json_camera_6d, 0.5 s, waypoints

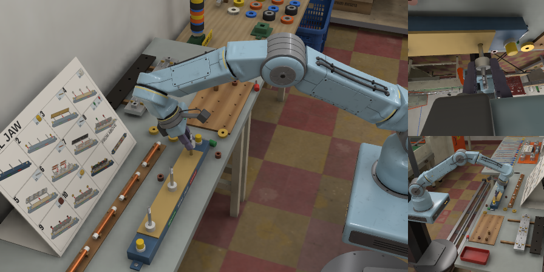R -41 22 1374, 44 70 56, 8 -65 75, 22. Base. Camera 1003, 0 -75 -66
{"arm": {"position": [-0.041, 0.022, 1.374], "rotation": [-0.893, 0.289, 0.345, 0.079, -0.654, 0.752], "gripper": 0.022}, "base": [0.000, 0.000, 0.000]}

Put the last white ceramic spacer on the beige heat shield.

{"arm": {"position": [-0.040, 0.046, 1.395], "rotation": [-0.894, 0.287, 0.344, 0.079, -0.655, 0.752], "gripper": 0.014}, "base": [0.000, 0.000, 0.000]}
